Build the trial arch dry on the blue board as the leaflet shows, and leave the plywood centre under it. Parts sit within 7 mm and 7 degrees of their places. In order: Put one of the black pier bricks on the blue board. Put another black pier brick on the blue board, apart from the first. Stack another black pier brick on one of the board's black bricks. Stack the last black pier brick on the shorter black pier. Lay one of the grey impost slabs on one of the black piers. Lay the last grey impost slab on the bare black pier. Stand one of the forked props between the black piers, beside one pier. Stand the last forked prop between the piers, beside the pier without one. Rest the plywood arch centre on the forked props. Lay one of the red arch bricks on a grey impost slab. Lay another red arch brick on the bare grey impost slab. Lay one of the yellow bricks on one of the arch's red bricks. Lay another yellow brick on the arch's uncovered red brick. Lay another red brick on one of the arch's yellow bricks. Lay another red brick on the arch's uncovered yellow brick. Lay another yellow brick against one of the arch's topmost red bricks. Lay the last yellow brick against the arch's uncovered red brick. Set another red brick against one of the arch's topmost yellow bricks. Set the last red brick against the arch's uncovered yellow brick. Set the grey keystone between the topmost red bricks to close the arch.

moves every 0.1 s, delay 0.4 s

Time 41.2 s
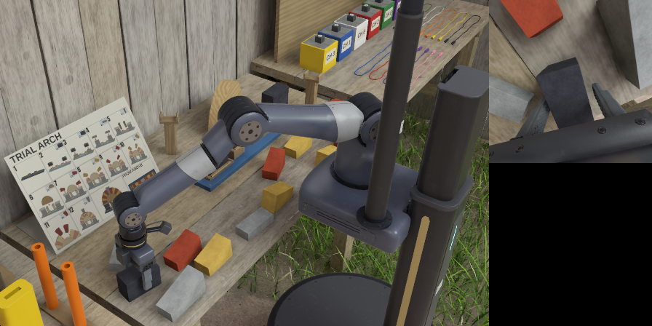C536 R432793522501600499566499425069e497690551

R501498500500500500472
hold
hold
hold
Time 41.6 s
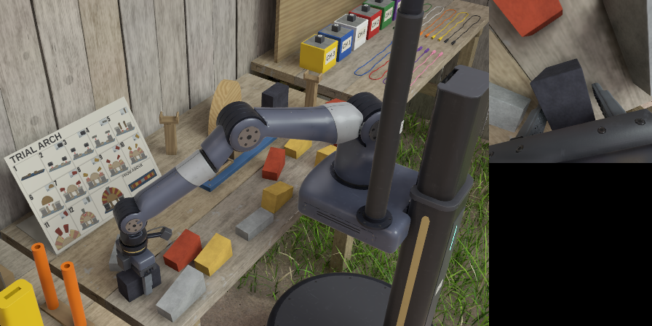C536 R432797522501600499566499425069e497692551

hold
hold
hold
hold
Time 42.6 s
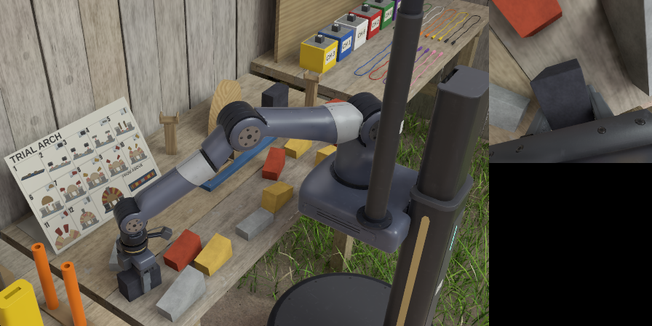C536 R432796522501600500566499425050e497692551

R513471540500498500500
R515475544500498500500
R516478547500497500500
R517481547501497500500
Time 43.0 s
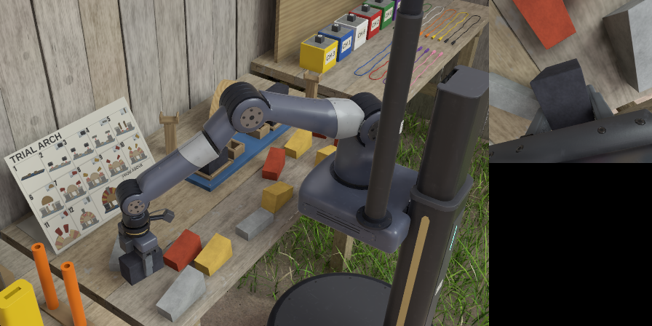C536 R434785529501600499567499425050e499681554

R517483548501498500500
R516484547500498500500
R517486549500497500500
R517487548500497500500
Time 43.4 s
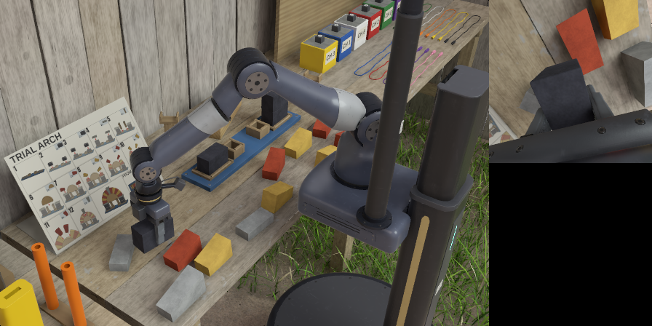C536 R441775548501600499569499428050e503664565

R517488547500497500500
R517489549
R517491549501498499500
R517492550501497499500
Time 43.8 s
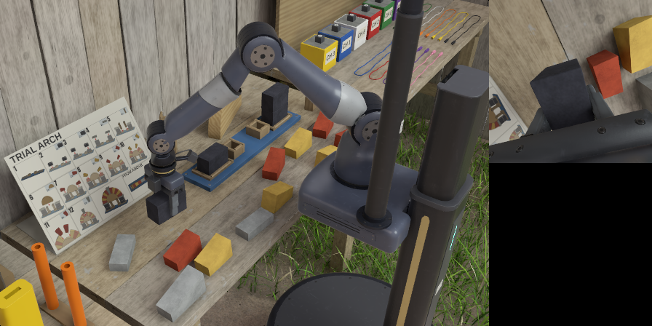C536 R448770569500600499572499431050e507654576

R517493549500497500500
R518493549500497500500
R518494548
R518496549500498500500
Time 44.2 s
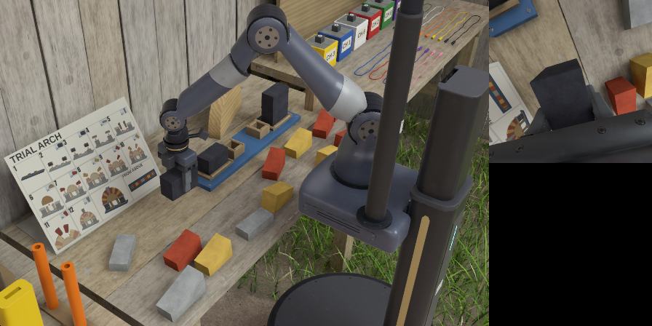C536 R455767590501600499575499433050e512647588

R518498550500497500500
R517498550501497500500
R517499549501498500500
R517501547500498500500
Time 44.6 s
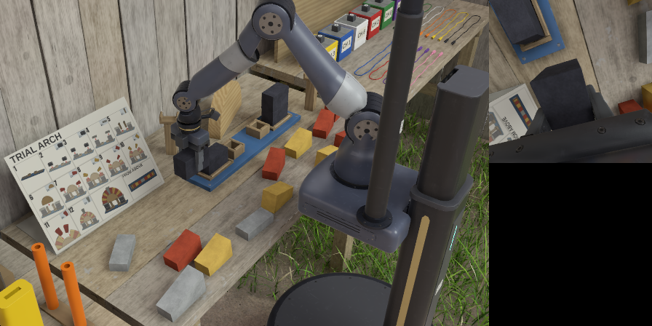C536 R462765611501600499577499436050e516644599

R515504543
R512505535500499500500
R509506524
R506506514
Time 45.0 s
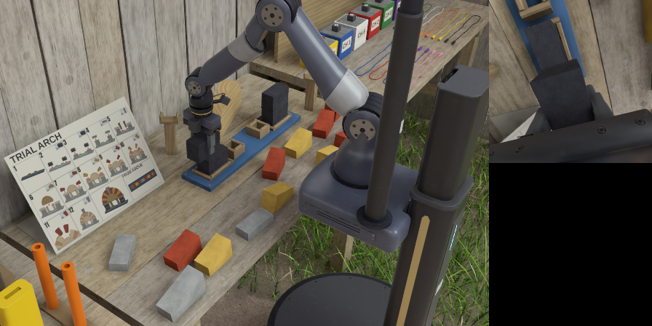C536 R469766633501600499580499439050e520644610

R503503506
R501499502
hold
hold
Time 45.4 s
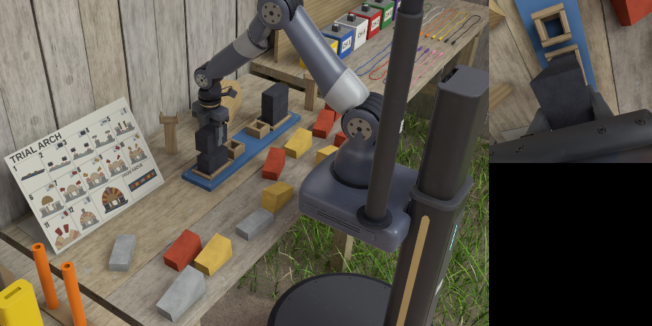C536 R474769647501600499580499441050e522646620

hold
hold
R501497499
hold
R501498499
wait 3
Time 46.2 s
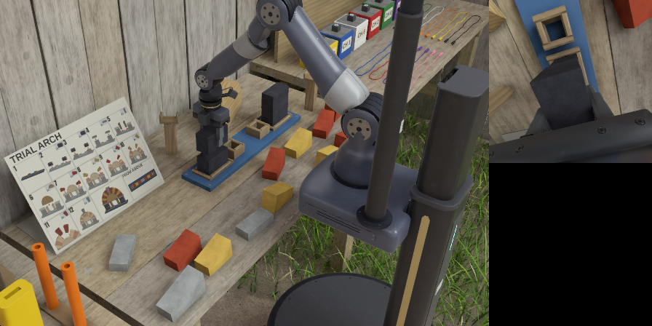C536 R474770648501600499580499440050e521647621

R501501500501500501500
R501505500
R501506499
R501506500
R501504500
R501501500
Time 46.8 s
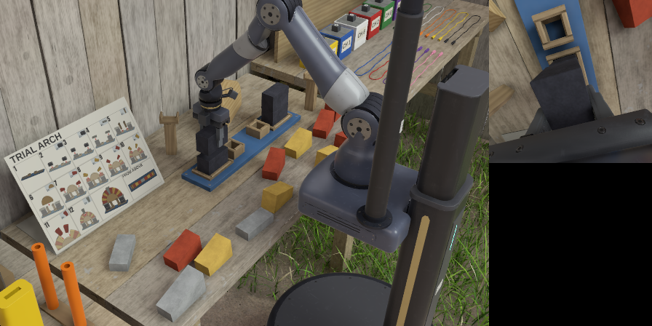C536 R474771647500600500580500440050e521648621

R501499500
R501499500
R501498500
hold
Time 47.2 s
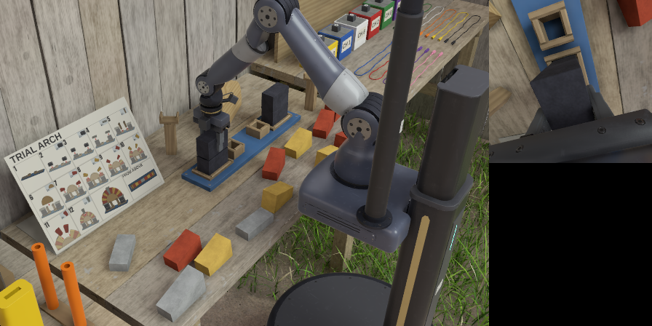C536 R474775647500600500580500440050e519650622

hold
R501499500501500500516
hold
hold
hold
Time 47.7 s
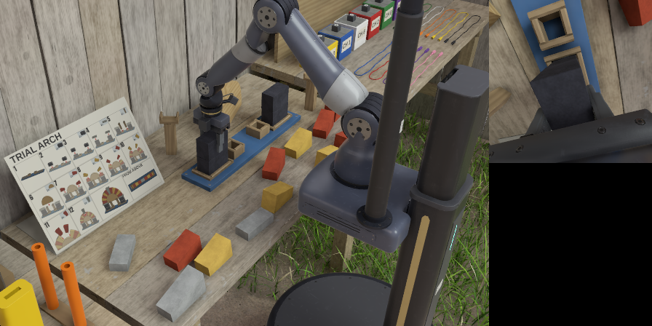C536 R474776647500600500580500440050e519650622

hold
hold
R501495500
R501489500
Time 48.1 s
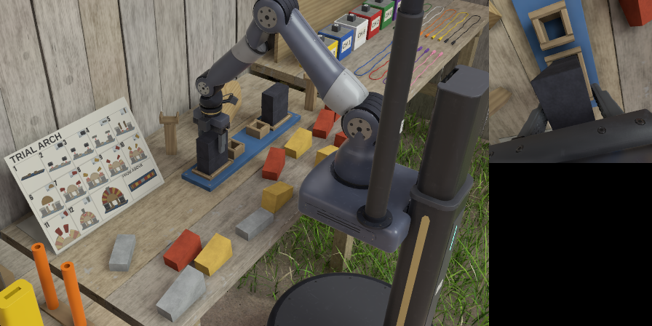C536 R474775647500600501580500440066e519650622

R502478500
R501470499
R501464498
R499465495499499500500
R492472485499498500500
R483480473499497500503
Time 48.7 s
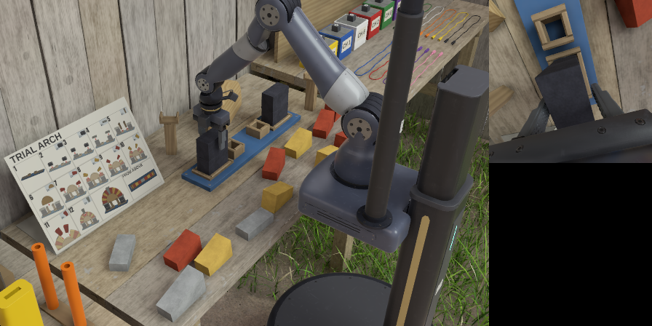C536 R474771647500600501580500440066e521647620

R477491462499495501500
R474498455498492501500
R473503454497491501500
R472506454497491502500
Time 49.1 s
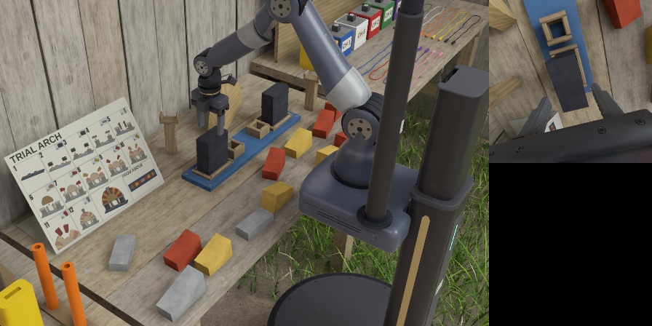C536 R472757644500600500581500442066e527640615

R473508454497491502500
R473510453497491502500
R474511455497492501500
R474511455497492501500
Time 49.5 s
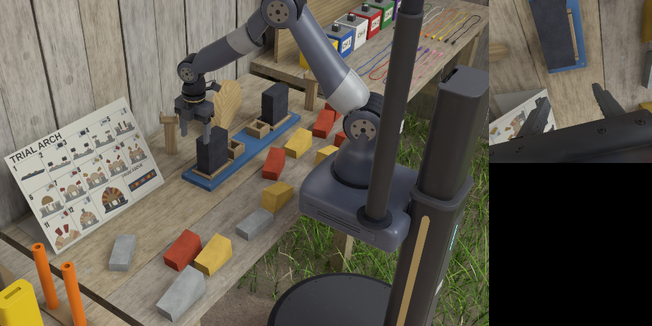C536 R461755626499600497587500451069e522641607

R474512455497491501500
R474513454497491502500
R474513455497491502500
R475513457497491501500
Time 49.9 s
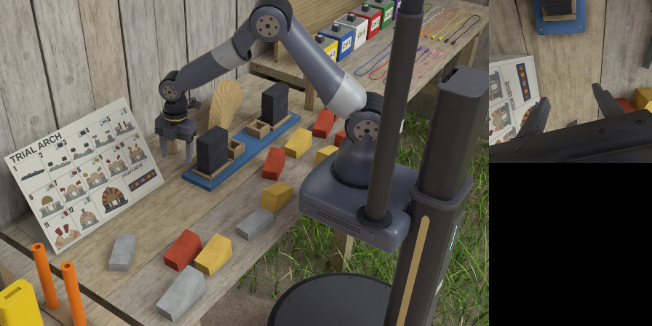C536 R449759606498600493593499462069e514647599

R474515456497491501500
R475515457497492501500
R475515456497492501500
R476516457497492501500
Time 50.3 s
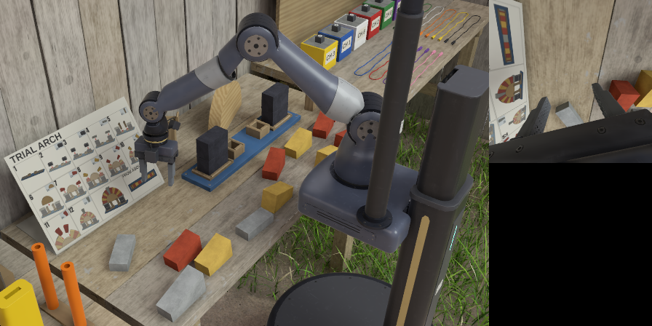C536 R437765586498599489597500475069e505655590

R479517462498494501500
R483516469498496500500
R488514478499497500500
R493511487
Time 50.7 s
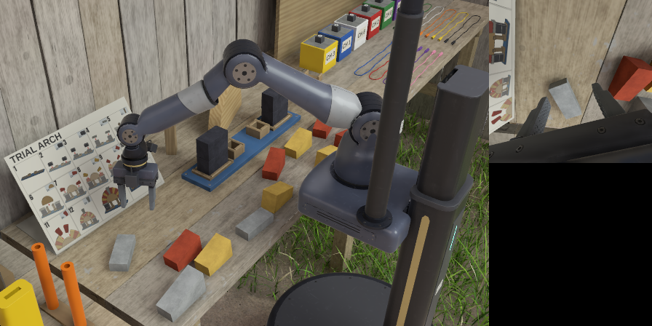C536 R425772566499599485599499488069e497669581

R498506494
hold
hold
hold
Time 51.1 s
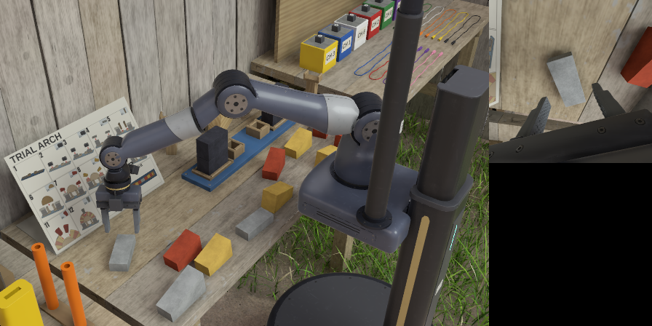C536 R417780552501598483600499496069e492685574

hold
hold
R501498501
hold
hold
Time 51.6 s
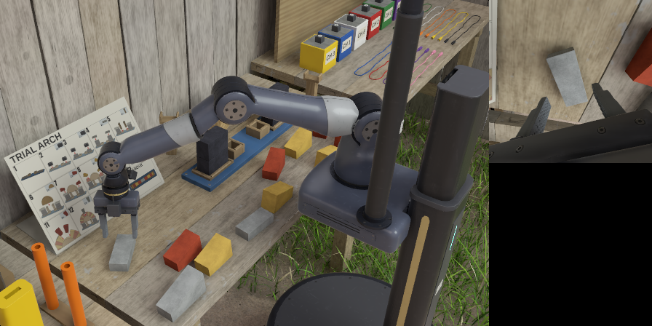C536 R416782551500598482600499496069e492687573

hold
R501509499
R501519497499500501500
R502527496
R501529496
R501526497
R501519498
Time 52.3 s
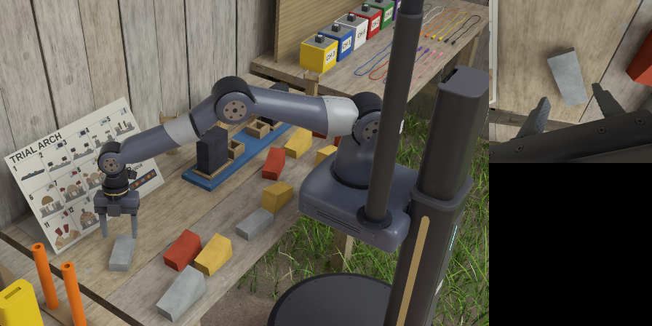C536 R416783551500598482600499496069e491689573

R501511499
R501505499
hold
hold
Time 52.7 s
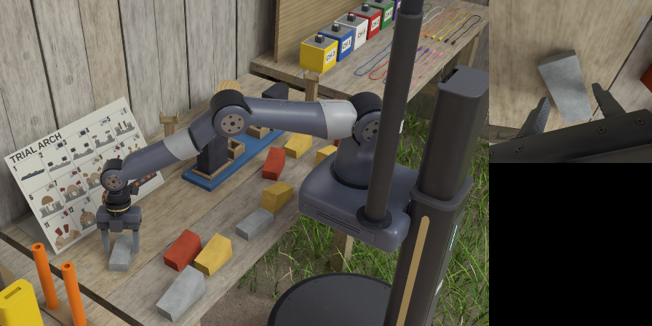C536 R416795549500598482600500496069e490697572

R501499501500500500472
hold
hold
hold
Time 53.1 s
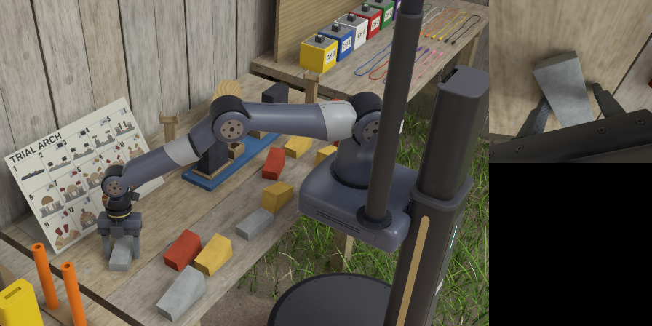C536 R416799549499598482600500496069e490700572

hold
hold
hold
hold
